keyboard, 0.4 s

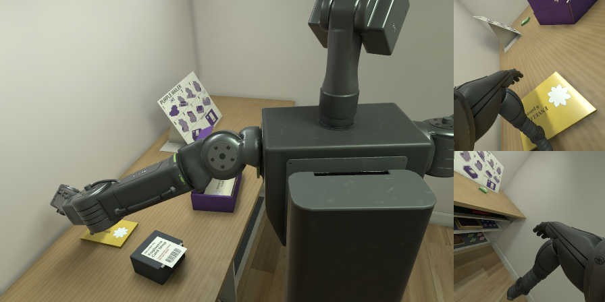R 427 668 930, -5 91 41, -11 -42 90, 81, tips 13 -23 96, 17 101 96, 3 102 98, -11 102 95, -24 99 77. L -468 767 830, 1 100 0, -29 0 -96, 81, tips 13 31 89, 18 -110 90, 3 -110 91, -11 -111 88, -26 -105 70. Base. Camera 1629, -4 53 85, 100 7 0

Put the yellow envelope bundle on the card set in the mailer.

L> f38
